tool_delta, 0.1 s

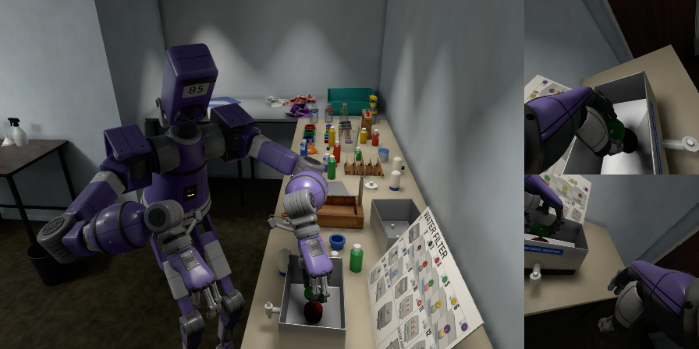R -161 623 636, 0 100 0, 64 0 -77, 54, tips 15 12 124, 24 81 125, 6 81 125, -10 40 66. L 96 670 710, 0 100 0, -35 0 94, 39, tips 16 -20 124, 24 -73 125, 6 -75 125, -10 -43 56. Base. Camera 818, -2 43 90, 100 4 0

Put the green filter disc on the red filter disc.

R500500500t500500500i500500500m500500500r500500499 L500500505500500500485t501484497i500504499m500511497r500501500
